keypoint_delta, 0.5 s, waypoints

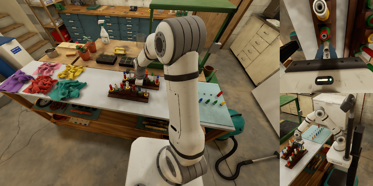R 1 596 514, 0 100 0, 19 0 98, 19. Base. Camera 707, 0 79 62, 100 0 0

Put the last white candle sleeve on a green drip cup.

R500508500497499485503499515 B500500500
